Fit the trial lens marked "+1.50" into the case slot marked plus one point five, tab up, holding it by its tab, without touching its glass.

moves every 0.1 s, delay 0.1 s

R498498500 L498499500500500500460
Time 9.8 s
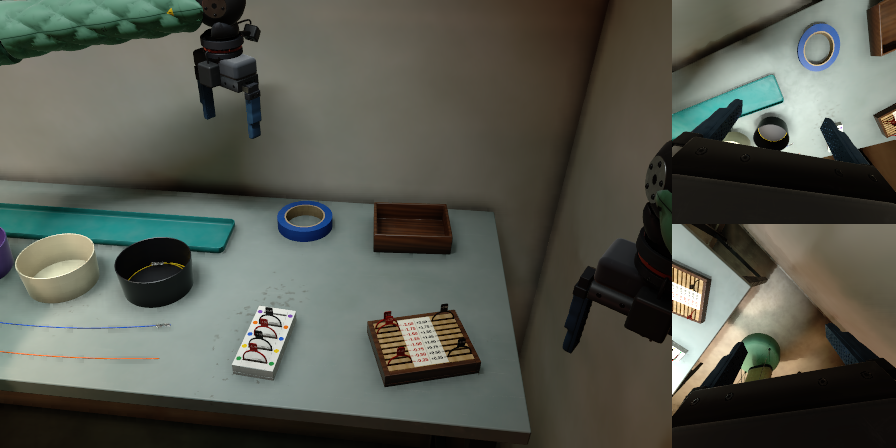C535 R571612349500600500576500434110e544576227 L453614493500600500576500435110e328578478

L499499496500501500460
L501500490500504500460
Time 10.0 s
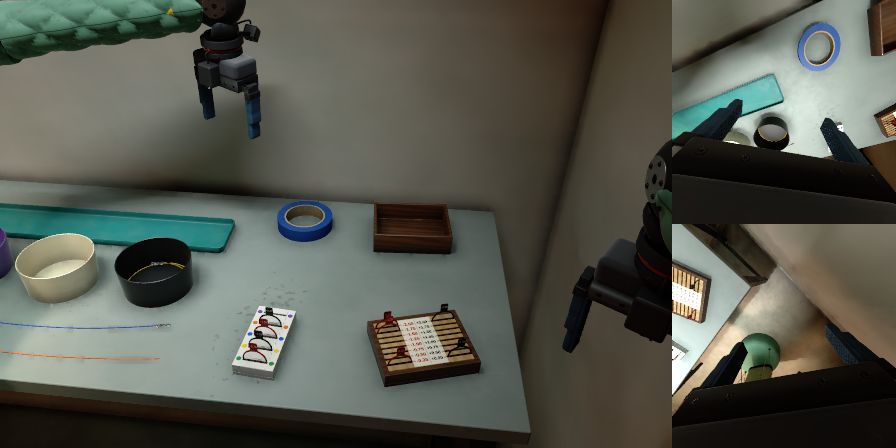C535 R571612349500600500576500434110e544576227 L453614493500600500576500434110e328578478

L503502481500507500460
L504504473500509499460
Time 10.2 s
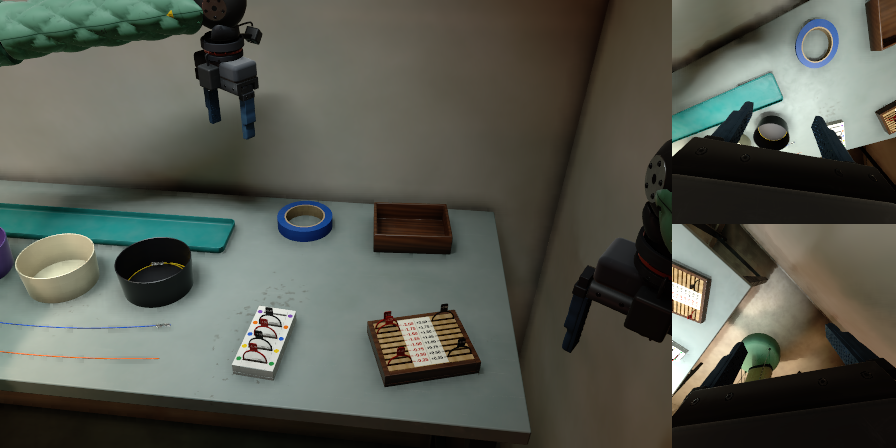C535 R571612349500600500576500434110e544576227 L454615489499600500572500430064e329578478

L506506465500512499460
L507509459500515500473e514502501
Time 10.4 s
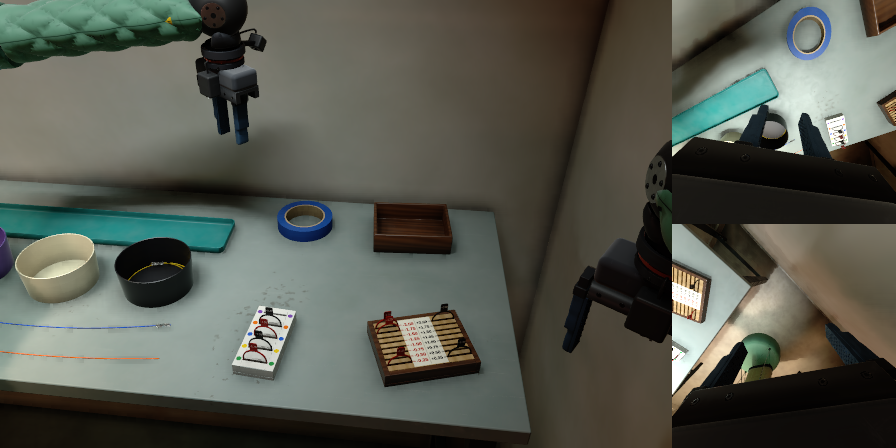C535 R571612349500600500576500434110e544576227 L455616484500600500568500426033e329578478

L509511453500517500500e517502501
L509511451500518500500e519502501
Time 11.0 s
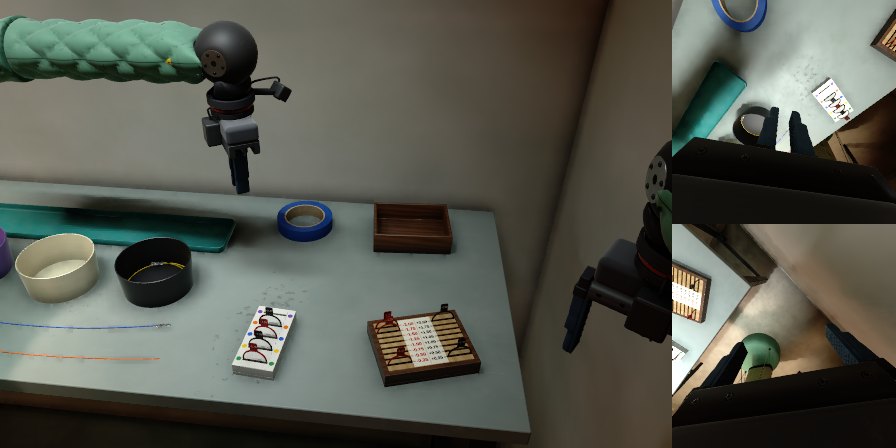C535 R571612349500600500576500434110e544576227 L462624453500600501535501406016e337578479

L508517453499518500500e527506500
L508519454499518500500e528506499
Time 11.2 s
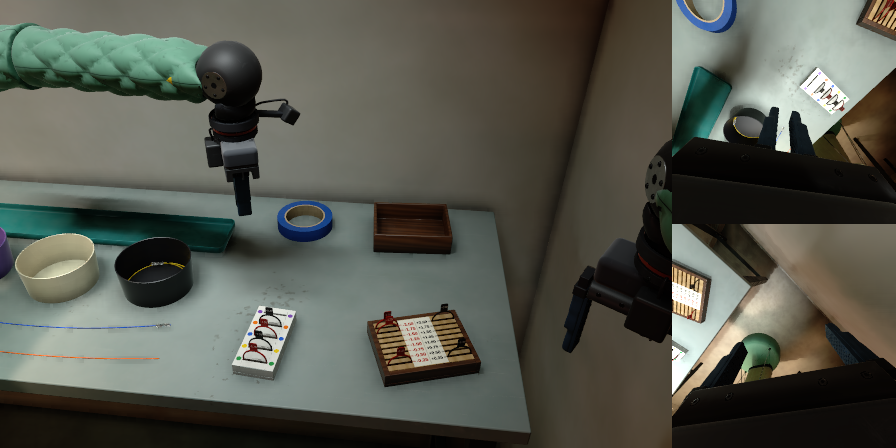C535 R571612349500600500576500434110e544576227 L464628443500600501522501402016e342579479

L508520454500518500500e531508499
L508523455500518500500e532511499
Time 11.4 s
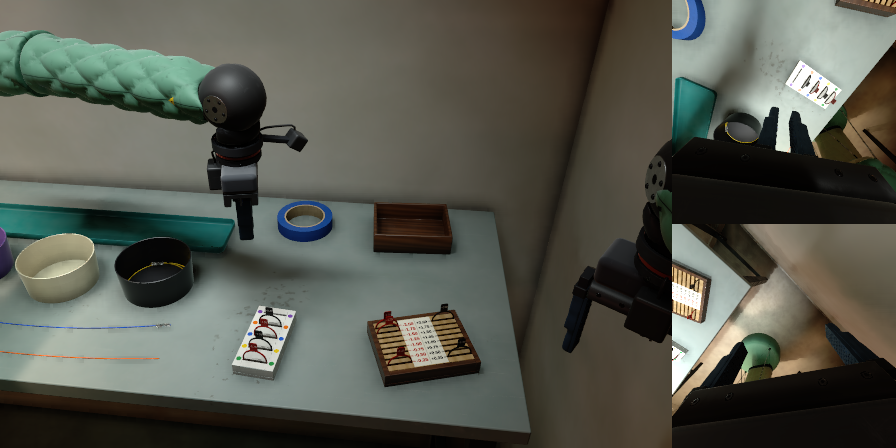C535 R571612349500600500576500434110e544576227 L466632433500600501508501400016e346580478

L508527459499517500500e532513499
L506530464499516499500e529515499
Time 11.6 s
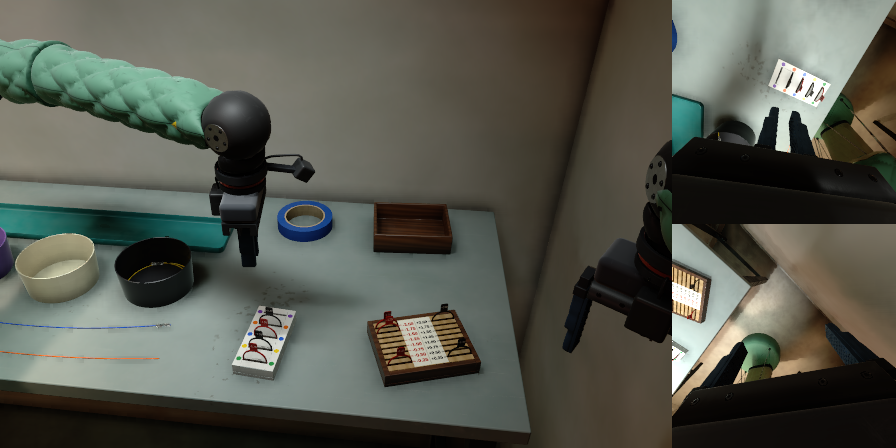C535 R571612349500600500576500434110e544576227 L468638423499600501495501400016e353581478

L504528474500512499500
L502527483500507500500
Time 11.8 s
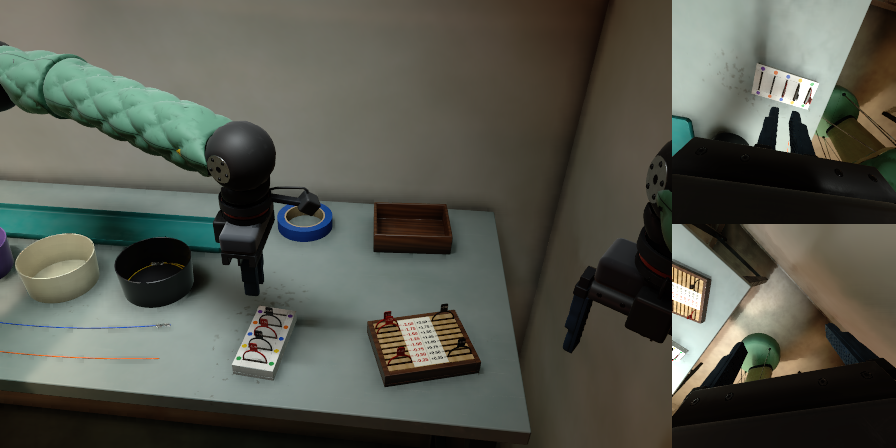C535 R571612349500600500576500434110e544576227 L469645416500600501483501401016e358584478

L501521491499503500500
L499515496
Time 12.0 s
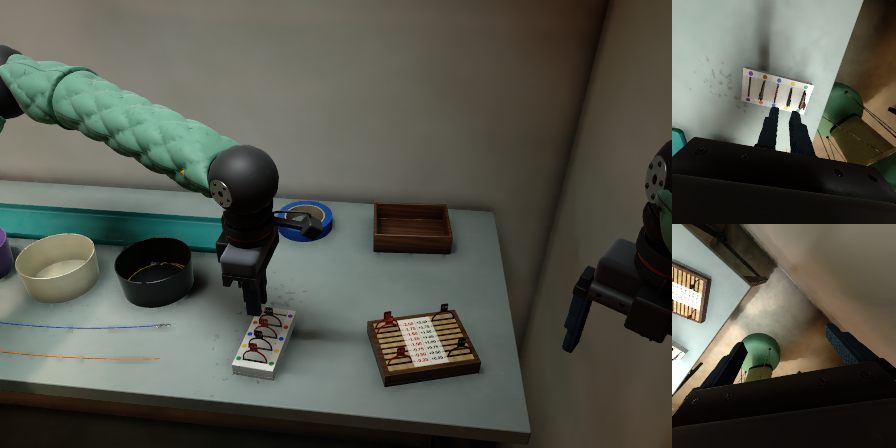C535 R571612349500600500576500434110e544576227 L470651413500600500479500402016e362588478

L499508498
hold
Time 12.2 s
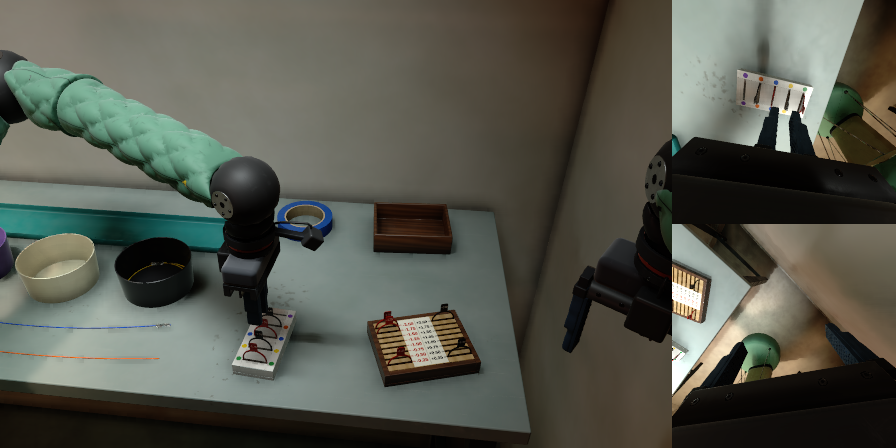C535 R571612349500600500576500434110e544576227 L470653413500600500479500402016e363589478

hold
hold
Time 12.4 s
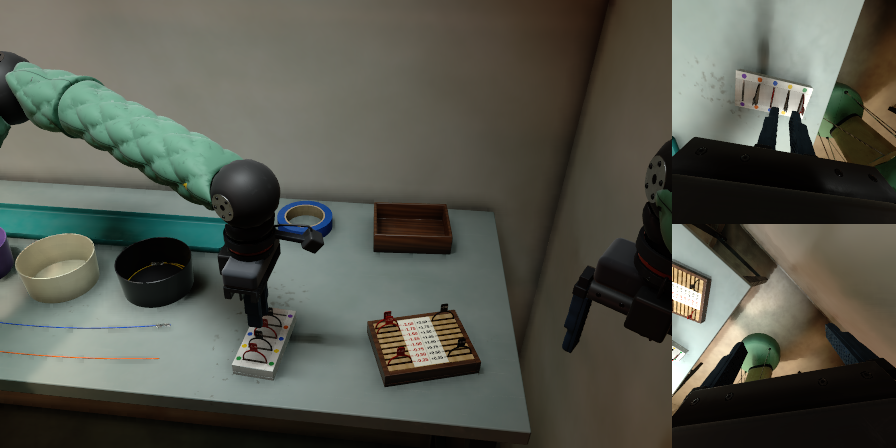C535 R571612349500600500576500434110e544576227 L470654412500600500479500402016e363589478

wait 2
L498498500
L497497500
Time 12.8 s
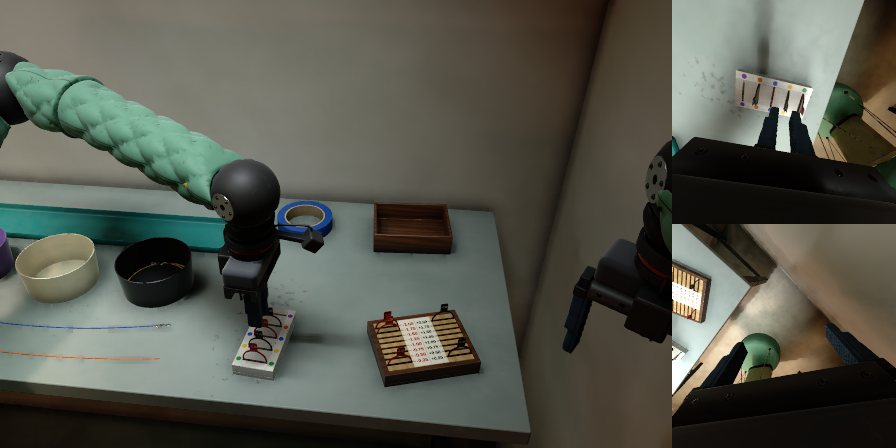C535 R571612349500600500576500434110e544576227 L470654412500600500479500402016e363589478

hold
L498498500
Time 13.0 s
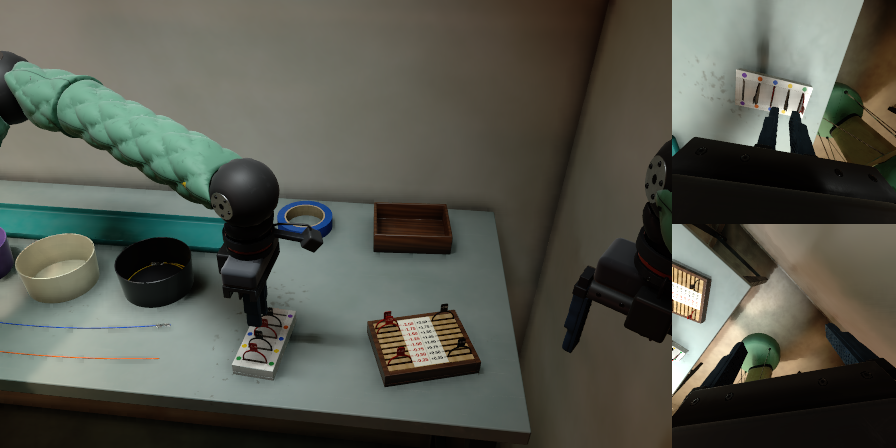C535 R571612349500600500576500434110e544576227 L470653413500600500479500402016e362589478

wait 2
L499504498
L499509496
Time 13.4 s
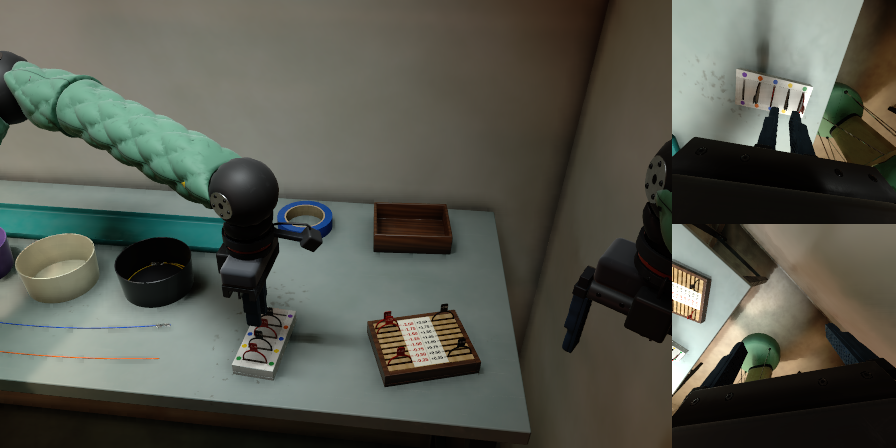C535 R571612349500600500576500434110e544576227 L470653413500600500479500402016e362589478

L499513497
L499514499
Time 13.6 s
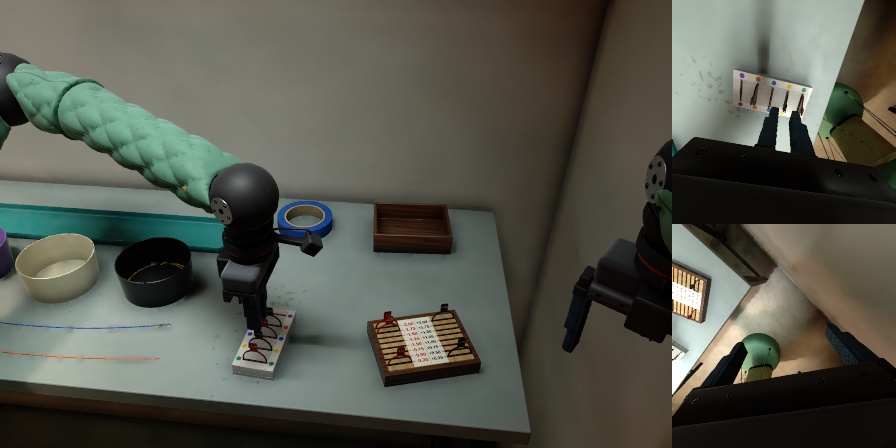C535 R571612349500600500576500434110e544576227 L470656412500600500479500402016e363590479

L499512500e506506500
L499508499
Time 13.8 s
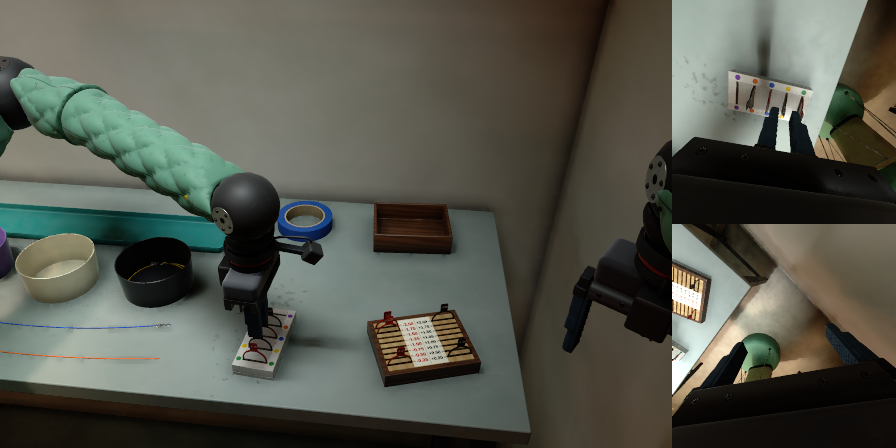C535 R571612349500600500576500434110e544576227 L470660412500600500479500402016e364592479

L498503499
hold
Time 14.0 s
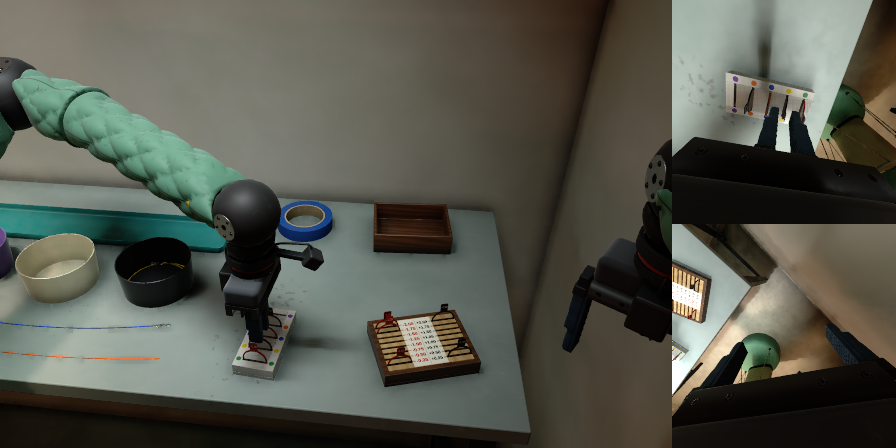C535 R571612349500600500576500434110e544576227 L470661411500600500479500402016e364592479

hold
L499498500500500500484
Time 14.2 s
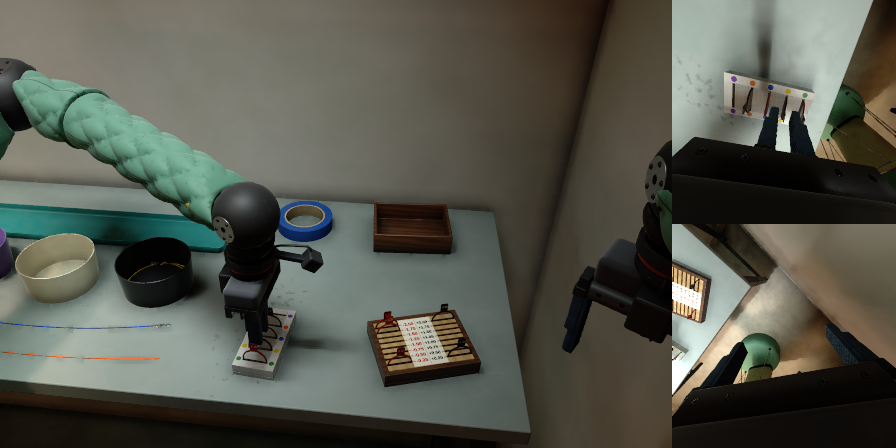C535 R571612349500600500576500434110e544576227 L470661411500600500479500402016e364592479

hold
hold
hold
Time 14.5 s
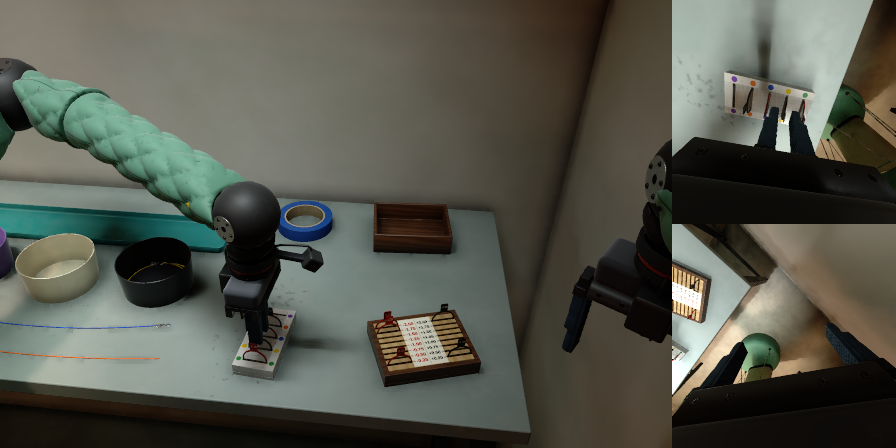C535 R571612349500600500576500434110e544576227 L470661411500600500479500402006e364592479

hold
hold
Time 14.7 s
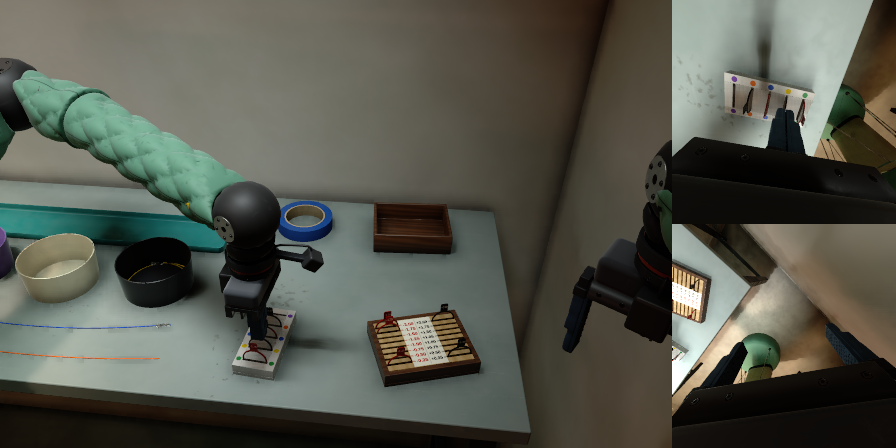C535 R571612349500600500576500434110e544576227 L470661411500600500479500402000e364592479

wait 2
L499494500
L499487500
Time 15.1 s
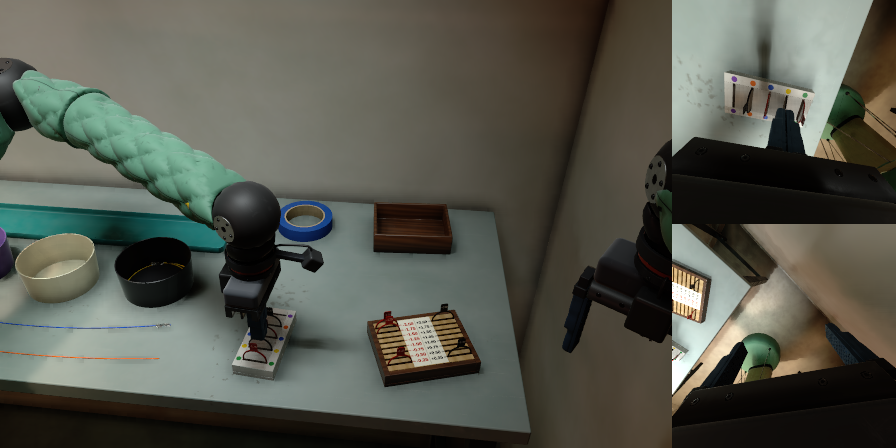C535 R571612349500600500576500434110e544576227 L470661411500600500479500402000e364592479

L498479500
L498474500
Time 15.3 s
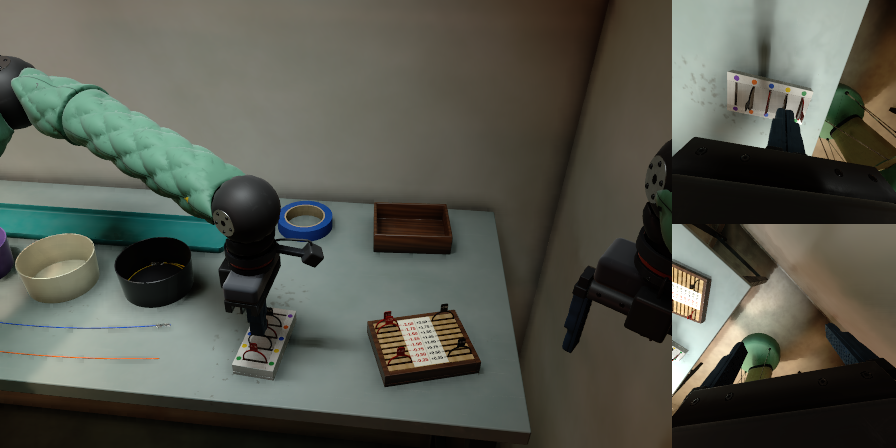C535 R571612349500600500576500434110e544576227 L470658411500600500479500402000e364591479

L499470500
L502469500e503488496
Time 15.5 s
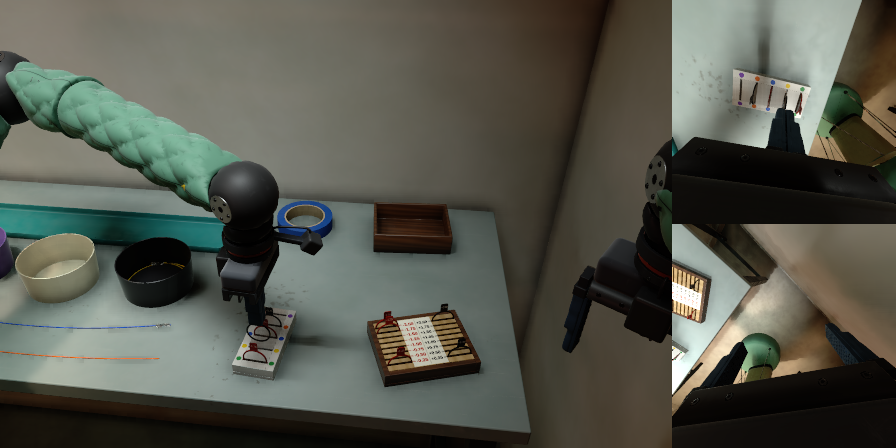C535 R571612349500600500576500434110e544576227 L470652411500600500479500402000e363589478

L510475501500498500500e510488494
L521481502500496500500
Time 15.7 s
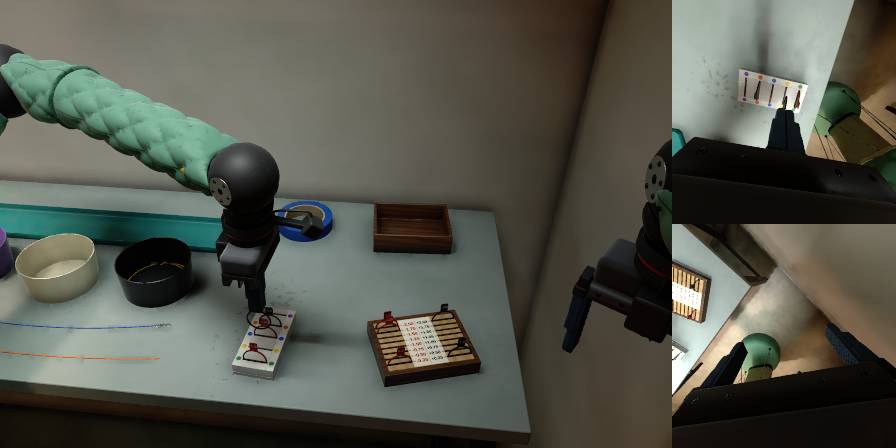C535 R571612349500600500576500434110e544576227 L471646412500600500480500402000e363586477

L533490504500494500500
L542495505500493500500
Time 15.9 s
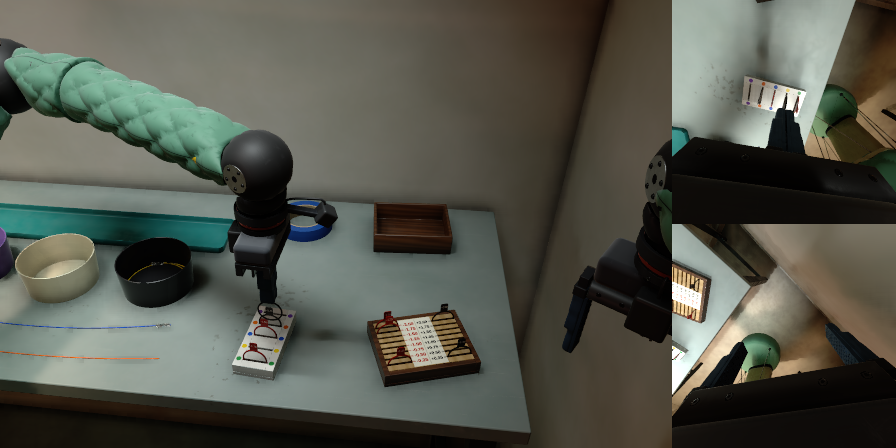C535 R571612349500600500576500434110e544576227 L479643412500600500485500401000e370583475

L547498506501493499500
L547499506501493499500e541502485
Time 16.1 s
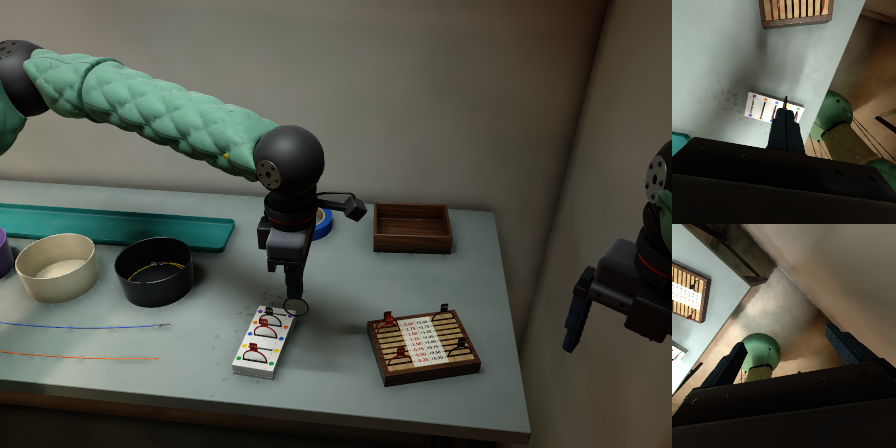C535 R571612349500600500576500435110e544576227 L490642414500600500490500401000e378584472

L548499506500492499500e543502483
L549498506500492499500
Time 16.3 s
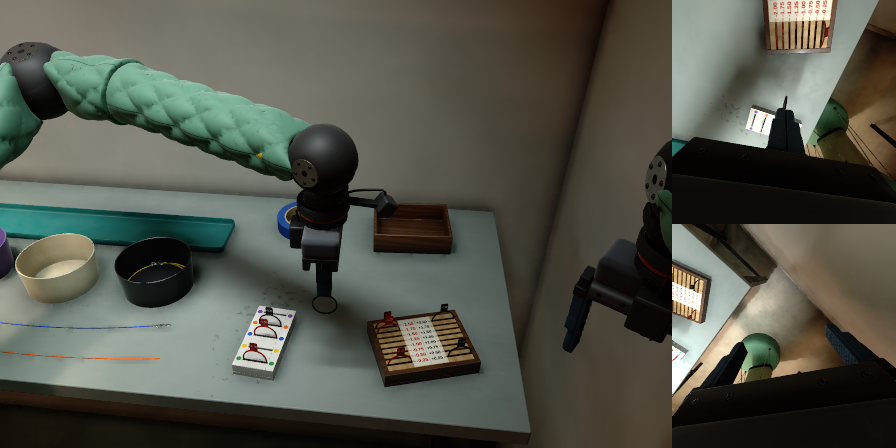C535 R571612349500600500576500435110e544576227 L498643415499600500494500400000e382583471

L550499506500492499500
L549500506501492499500
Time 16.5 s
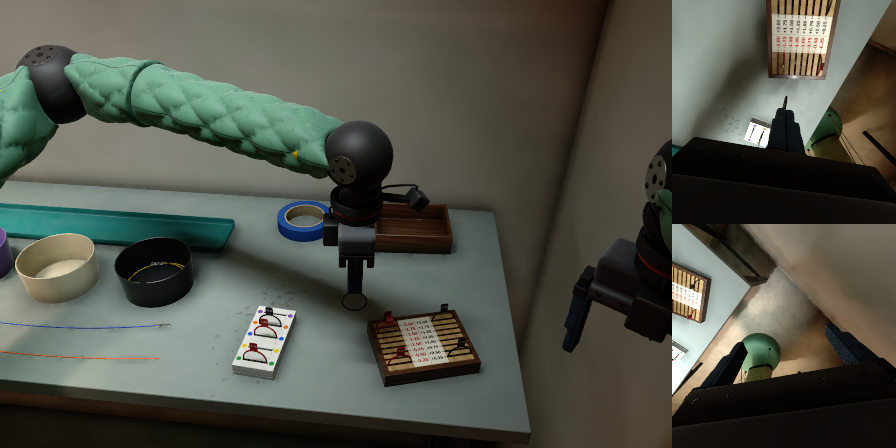C535 R571612349500600500576500434110e544576227 L509642416500600500500500400000e390583467

L549499507501492499500
L548498506500493499500
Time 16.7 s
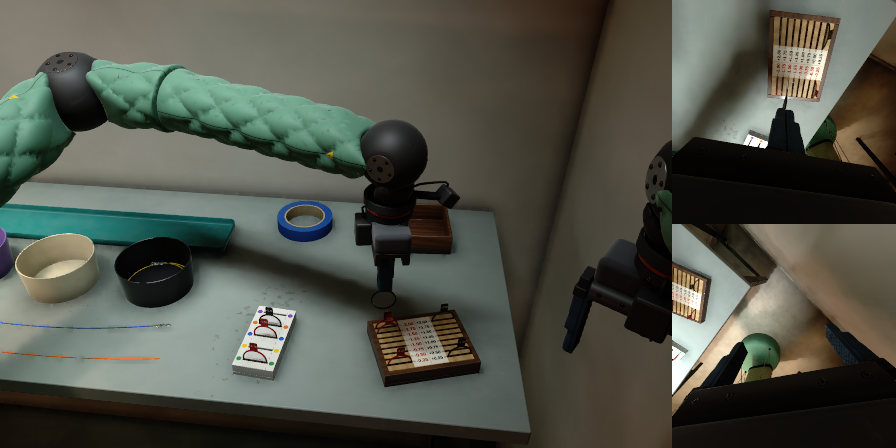C535 R571612349500600500576500434110e544576227 L520643417500600500506500400000e398584463

L544499506500493499500e542507473
L539501505501494499500
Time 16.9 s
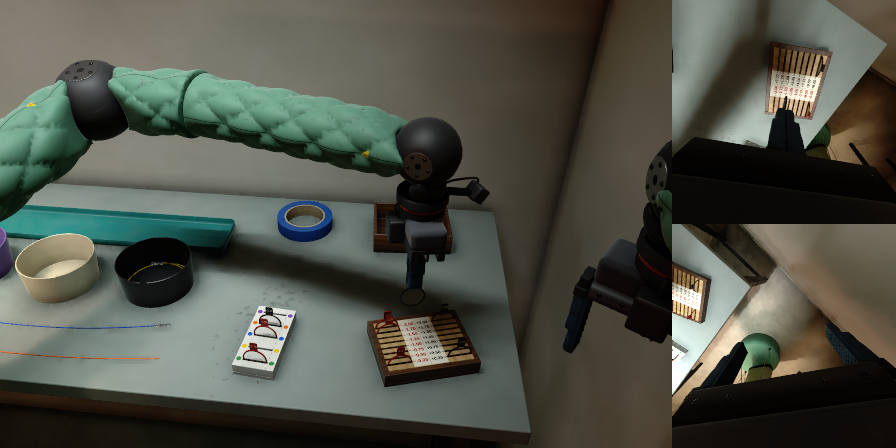C535 R571612349500600500576500434110e544576227 L531643419500600499511499401000e407586458

L530506504501495499500
L521514503500496499500
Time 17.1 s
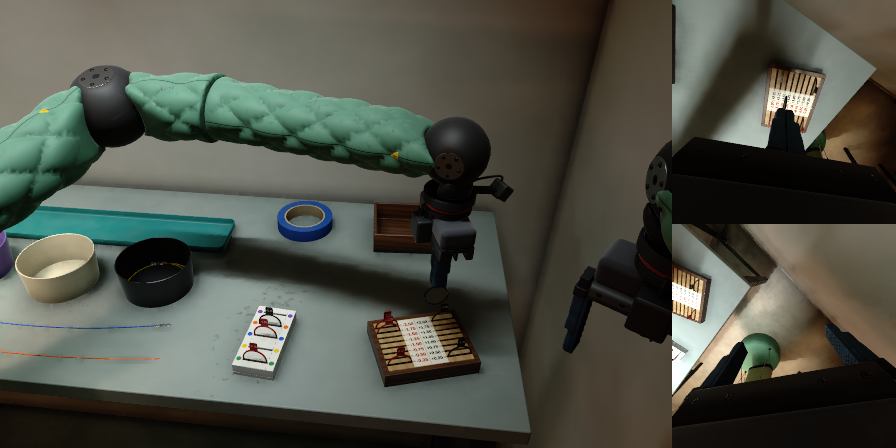C535 R571612349500600500576500434110e544576227 L540644420500600500517500401000e416587451

L510520502
L502522501
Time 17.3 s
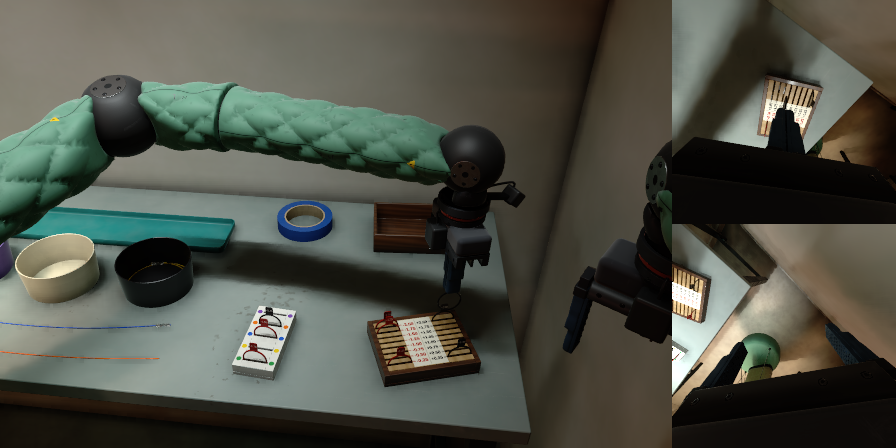C535 R571612349500600500576500434110e544576227 L543648420500600500518500402000e419590450

L498519500
L498511500
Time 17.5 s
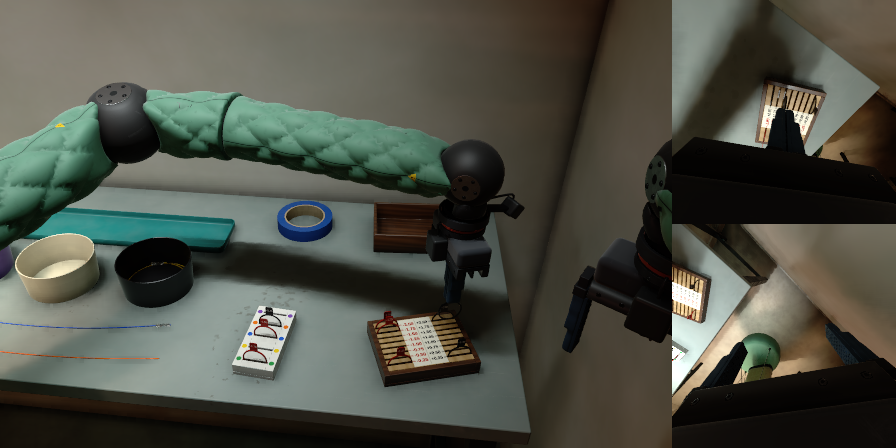C535 R571612349500600500576500434110e544576227 L543653421500600500518500402000e419592451

hold
L499500499
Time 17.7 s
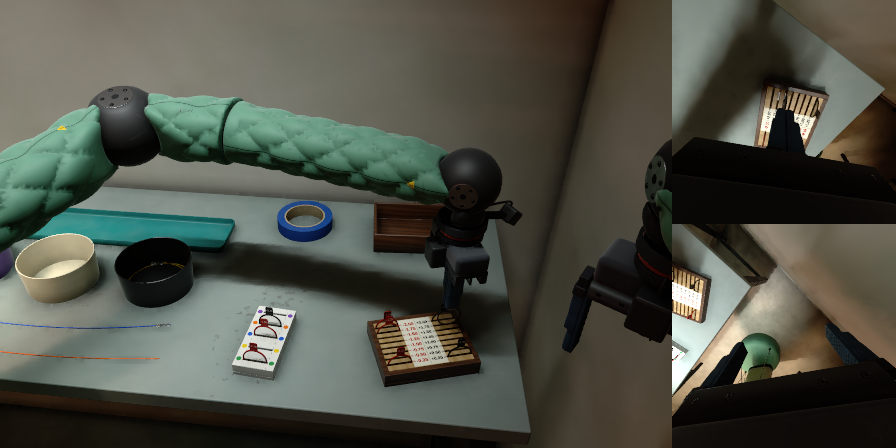C535 R571612349500600500576500434110e544576227 L543655421500600500518500402000e419593451

hold
hold
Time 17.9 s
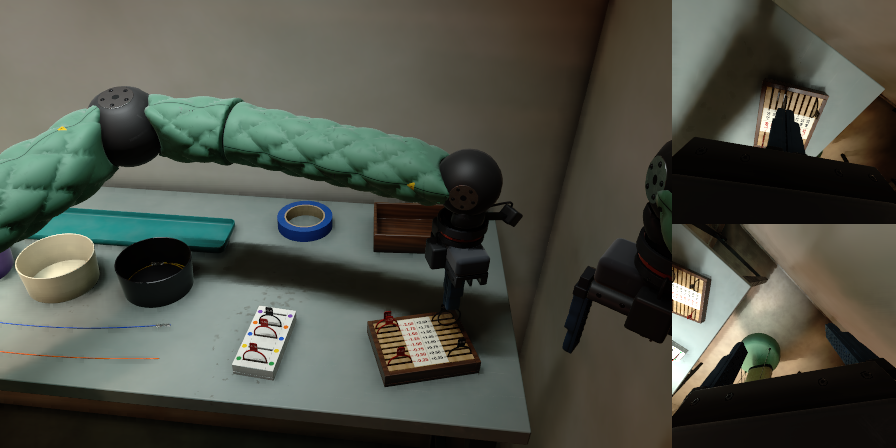C535 R571612349500600500576500434110e544576227 L543655420500600500518500402000e419593451

hold
L498499500
L498501500
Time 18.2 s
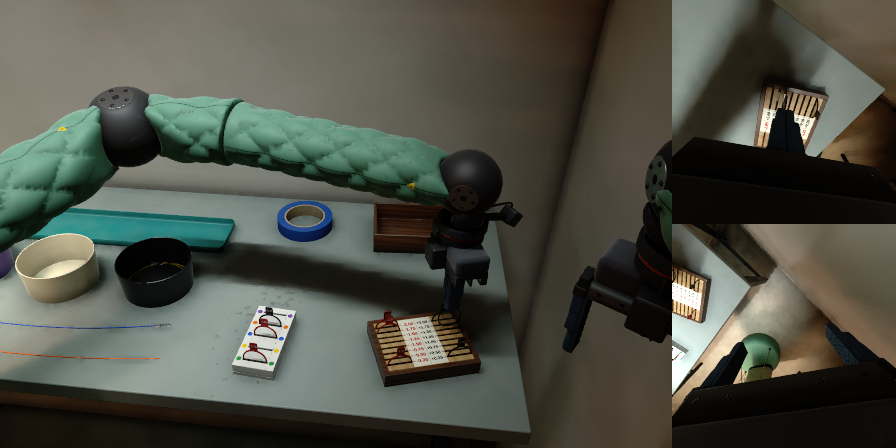C535 R571612349500600500576500434110e544576227 L543655420500600500518500402000e419593451

L499502500
L499502500
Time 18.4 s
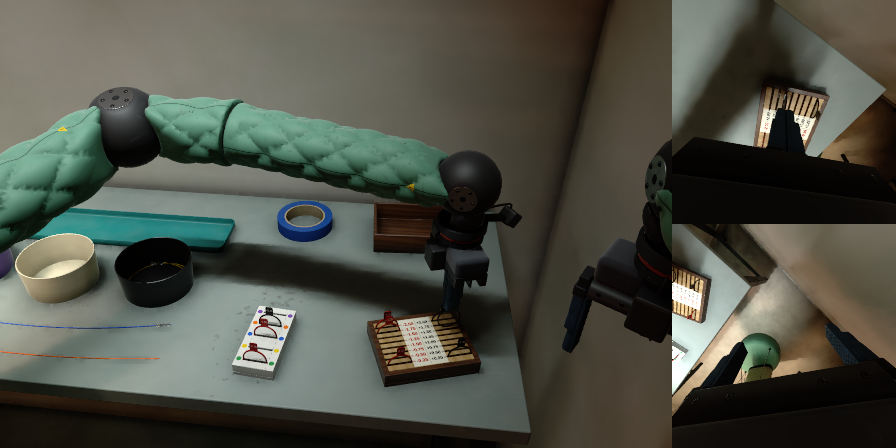C535 R571612349500600500576500434110e544576227 L543655420500600500518500402000e419593451

L498502500
L498503500
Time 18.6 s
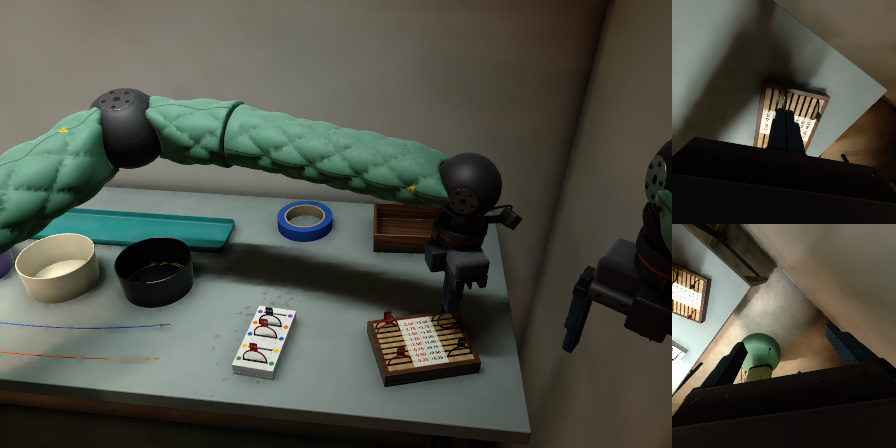C535 R571612349500600500576500434110e544576227 L543656420500600500518500402000e419594451

L499503500
L499502500
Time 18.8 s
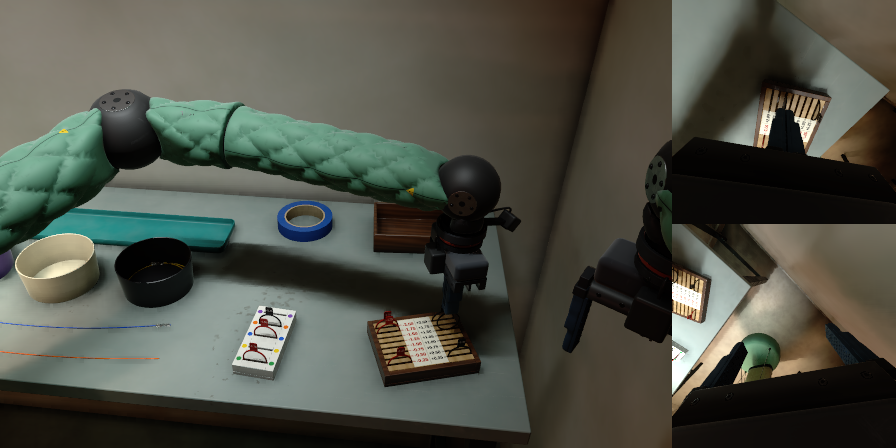C535 R571612349500600500576500434110e544576227 L543657421500600500518500402000e419594451

L498502500
L498504500
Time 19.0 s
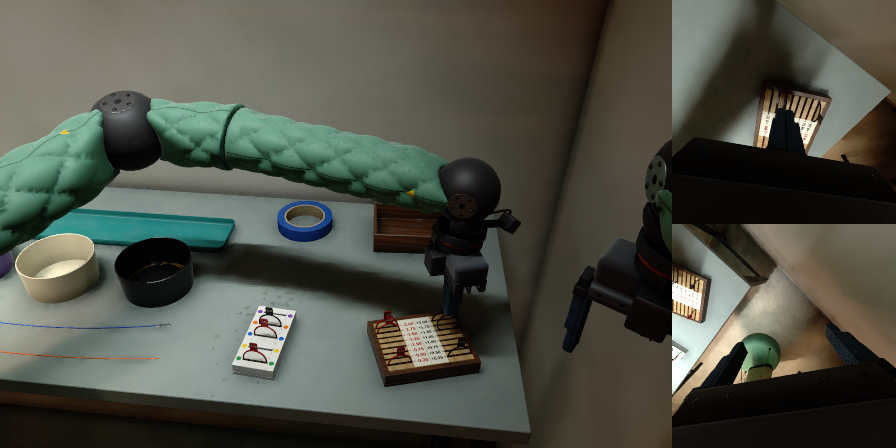C535 R571612349500600500576500434110e544576227 L543658421500600500518500402000e419595451

L499504500
L499504500
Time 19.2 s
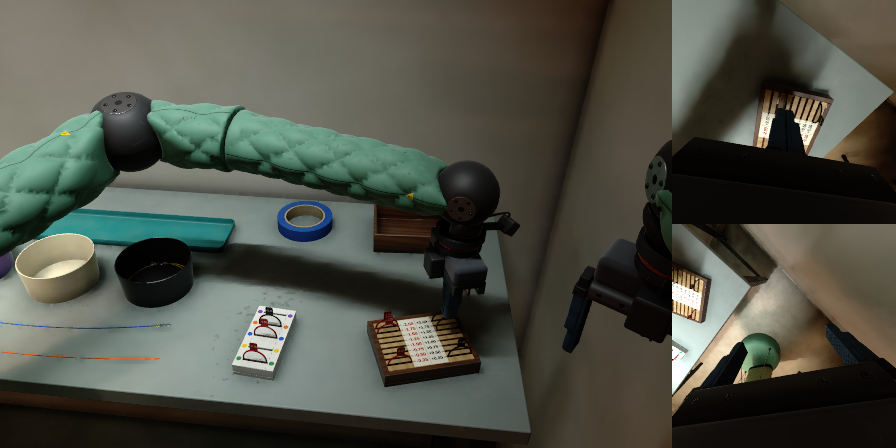C535 R571612349500600500576500434110e544576227 L543660421500600500518500402000e419596451

L499504500
L498503500
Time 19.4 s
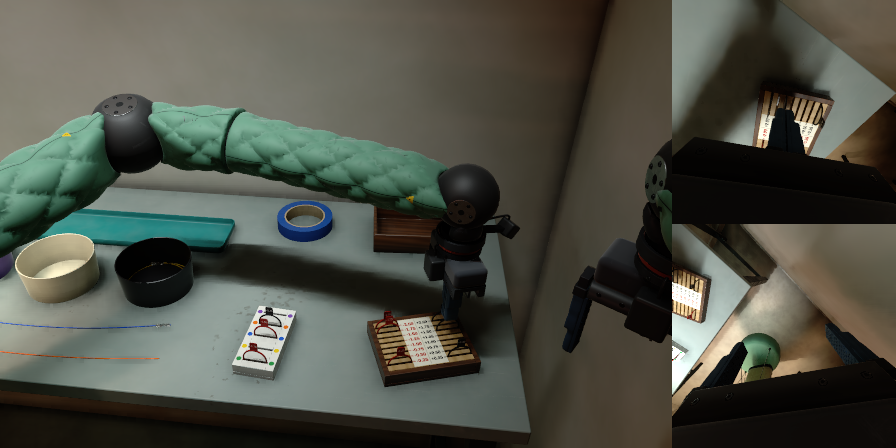C535 R571612349500600500576500434110e544576227 L543661421500600500518500402000e419596451

L498501499
hold
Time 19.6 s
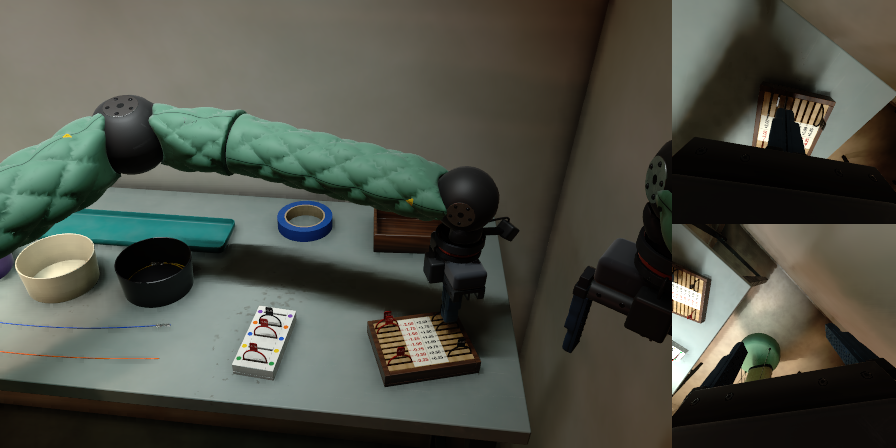C535 R571612349500600500576500434110e544576227 L543661421500600500518500402000e420596451

hold
L498500500500500500510
hold
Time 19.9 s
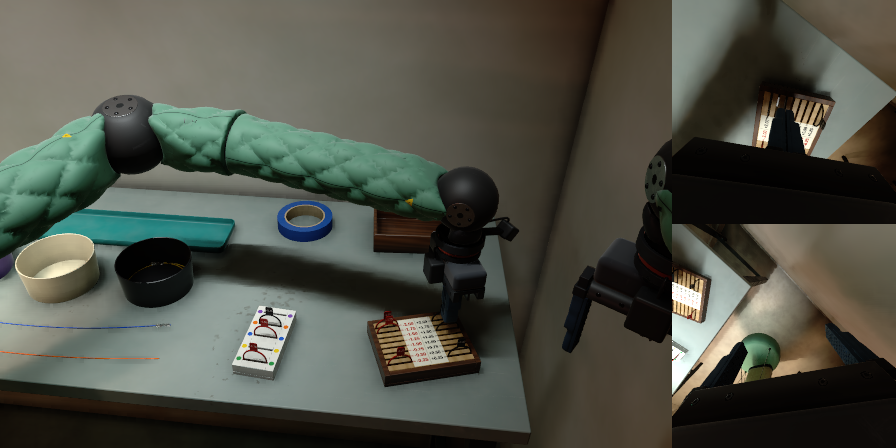C535 R571612349500600500576500434110e544576227 L543661421501600500518500402000e419596451

hold
hold
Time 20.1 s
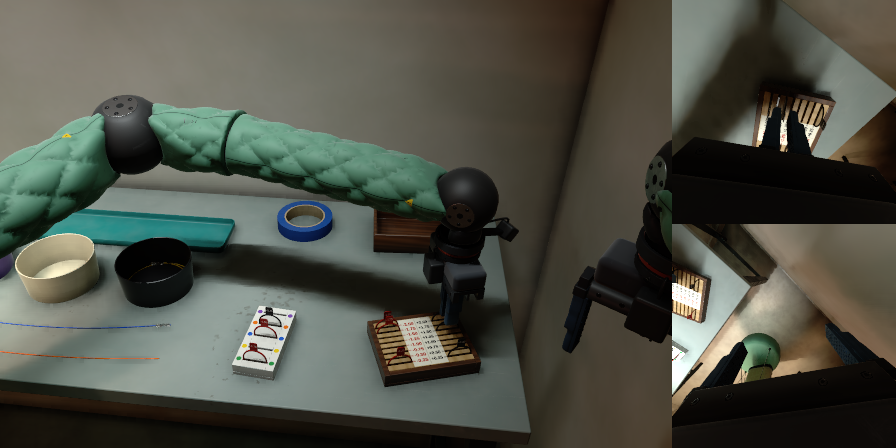C535 R571612349500600500576500434110e544576227 L543662421500600500518500402010e419597451

L499497500
L499492499
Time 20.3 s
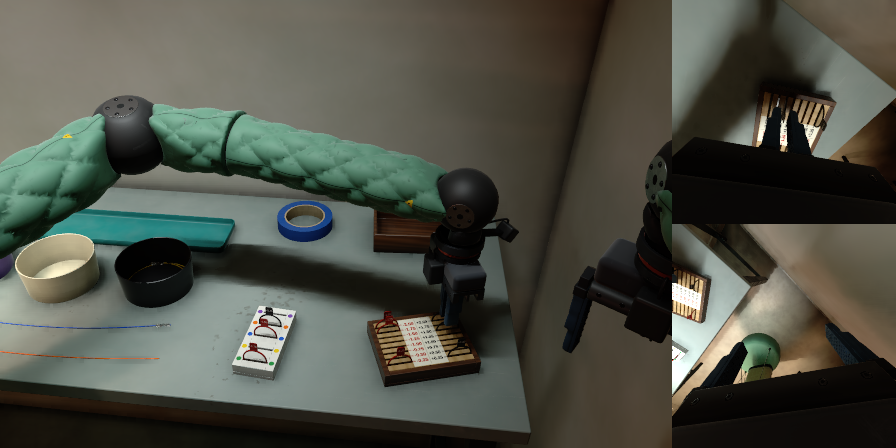C535 R571612349500600500576500434110e544576227 L543662421500600500518500402010e419597451

L498486499
L498477500
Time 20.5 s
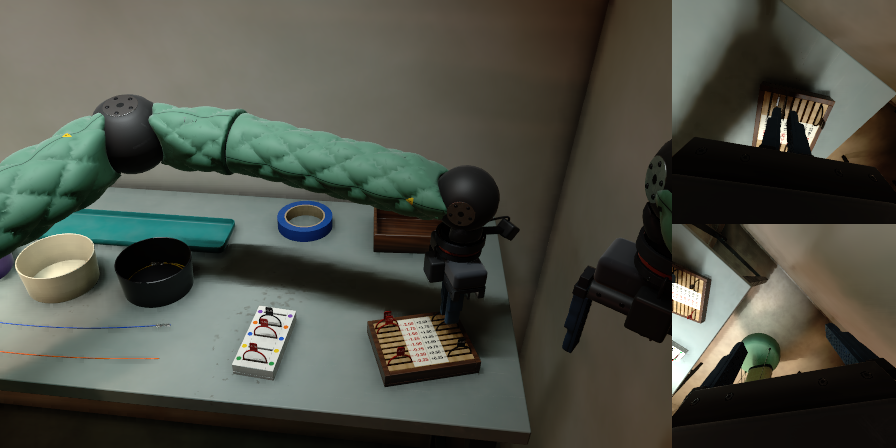C535 R571612349500600500576500434110e544576227 L543660420500600500518500402010e420596451

L499470500e507489491
L499467500
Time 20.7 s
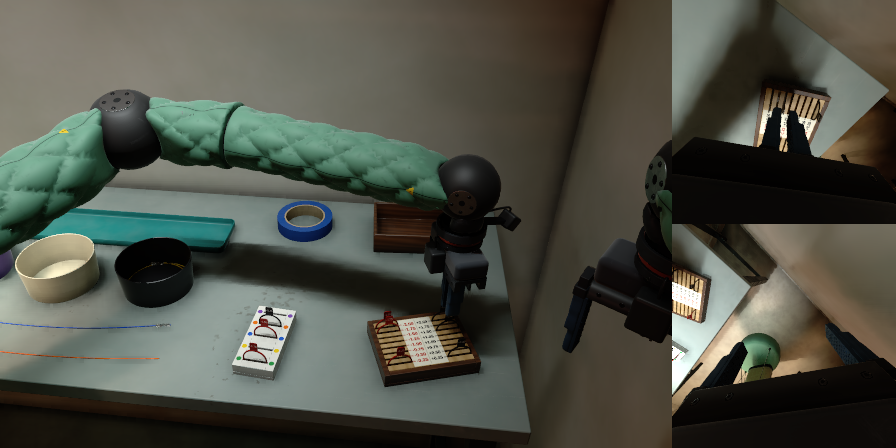C535 R571612349500600500576500434110e544576227 L543655421500600500518500402010e419594451

L498467499
L498473500
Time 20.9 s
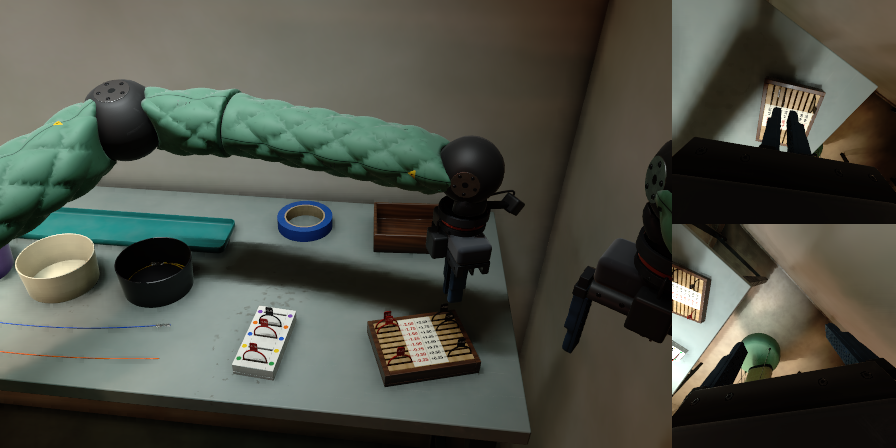C535 R571612349500600500576500434110e544576227 L543648421500600500518500402010e419590450

L498481500
L499490500
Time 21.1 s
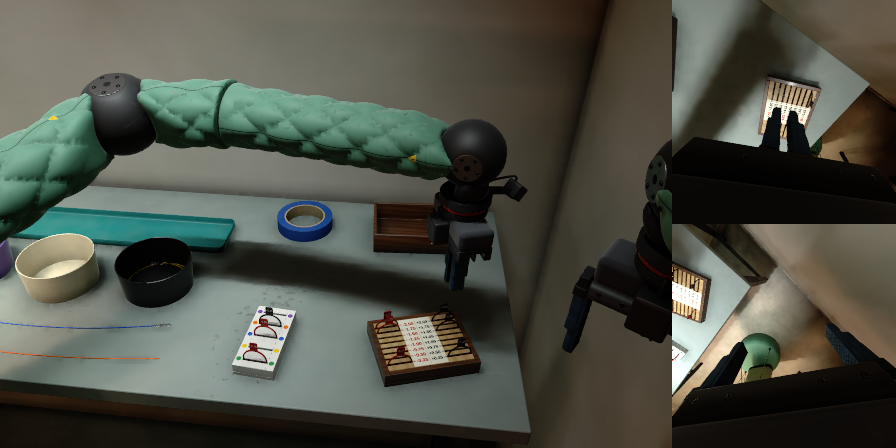C535 R571612349500600500576500434110e544576227 L543643421500600500518500402010e418587449

hold
hold
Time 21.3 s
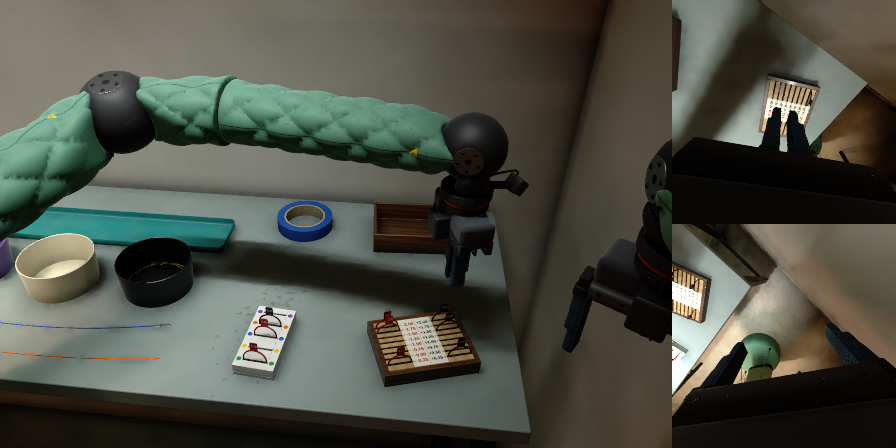C535 R571612349500600500576500434110e544576227 L543642421500600500518500402010e418586449

hold
hold
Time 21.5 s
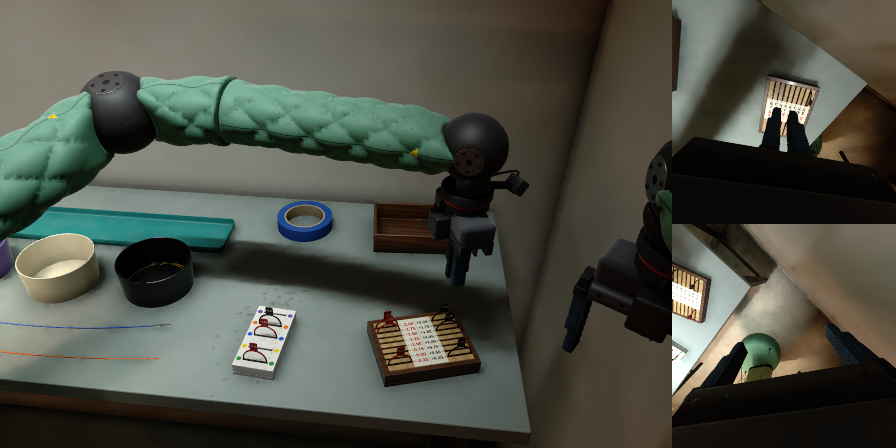C535 R571612349500600500576500434110e544576227 L543642421500600500518500402010e419587449

hold
hold
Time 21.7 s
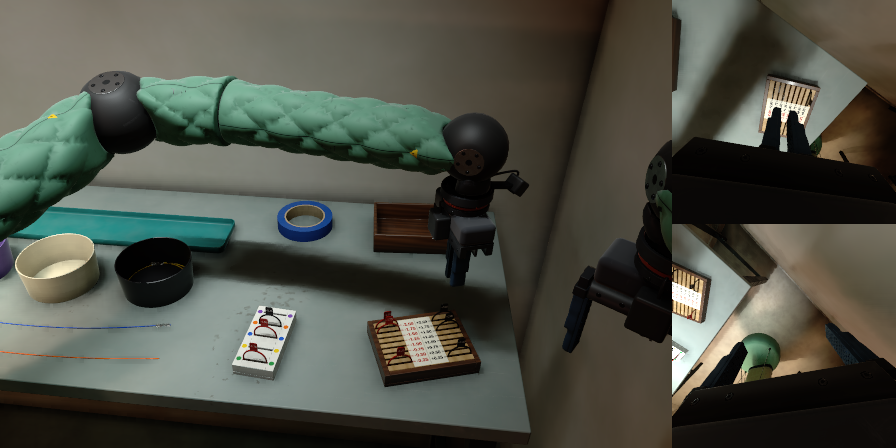C535 R571612349500600500576500434110e544576227 L543642421500600500518500402010e419587449

hold
hold
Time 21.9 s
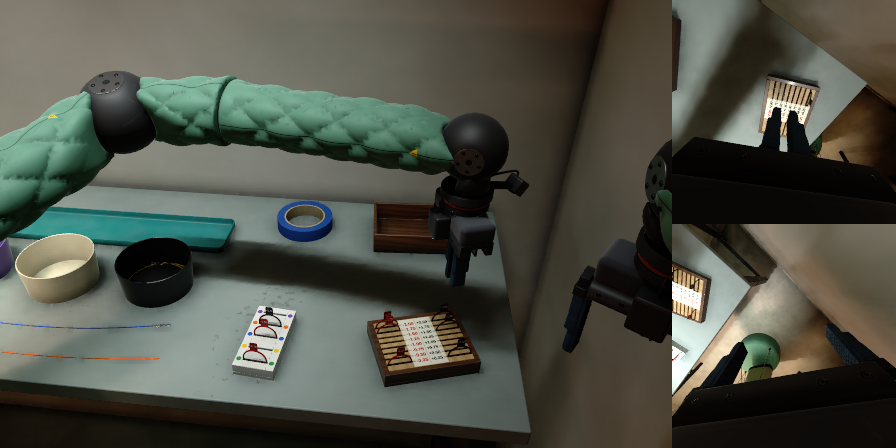C535 R571612349500600500576500434110e544576227 L543642421500600500518500402010e419587449

hold
